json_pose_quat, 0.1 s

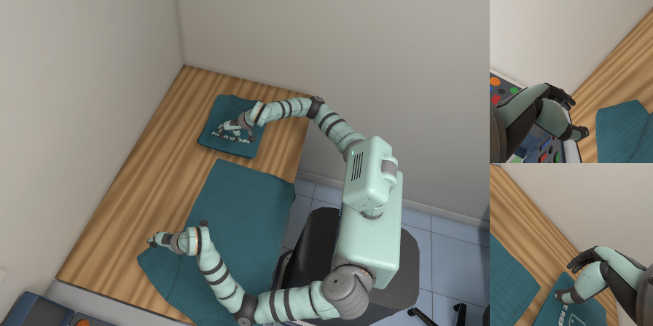R 571 -252 1005, 7 0 -100, 100 0 7, 44, tips 13 11 105, 18 67 105, 3 68 105. L 631 227 1003, 17 4 -99, -99 -2 -17, 44, tips 13 -11 105, 18 -68 105, 4 -68 105. Base. Camera 326 529 2061, 12 -54 -83, -96 -29 5
{"right": {"position": [0.571, -0.252, 1.005], "rotation": [0.026, 0.707, 0.706, 0.025], "gripper": 0.044, "thumb": [0.013, 0.011, 0.105], "index": [0.018, 0.067, 0.105], "middle": [0.003, 0.068, 0.105]}, "left": {"position": [0.631, 0.227, 1.003], "rotation": [0.071, -0.714, 0.695, -0.047], "gripper": 0.044, "thumb": [0.013, -0.011, 0.105], "index": [0.018, -0.068, 0.105], "middle": [0.004, -0.068, 0.105]}, "base": [0.000, 0.000, 0.000]}

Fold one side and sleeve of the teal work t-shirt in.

{"right": {"position": [0.572, -0.252, 0.985], "thumb": [0.013, 0.011, 0.104], "index": [0.018, 0.067, 0.106]}, "left": {"position": [0.631, 0.227, 0.982], "gripper": 0.045, "thumb": [0.013, -0.010, 0.104], "middle": [0.004, -0.067, 0.105]}}
